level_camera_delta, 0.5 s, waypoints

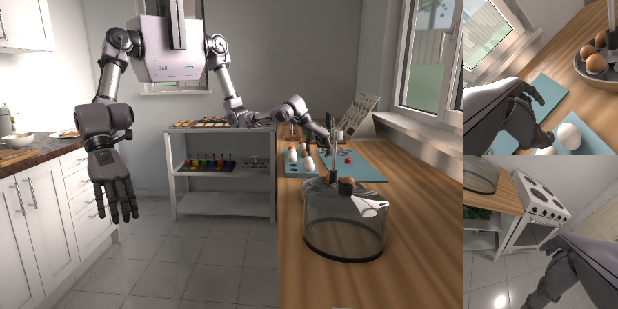R -267 290 616, 0 100 0, 60 0 -80, 96, tips 15 -12 123, 26 105 124, 5 106 125, -16 106 122, -40 102 103. L 348 332 1151, 2 100 4, -94 1 33, 33, tips 15 -13 124, 23 -79 125, 5 -43 74, -11 -40 66, -27 -38 59. Base. Camera 1276, -1 27 96, 100 4 0

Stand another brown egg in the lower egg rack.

R500500500500500500500 L498509685512531491499t500500500i500500500m500500499r500500499l500500500 B500500500
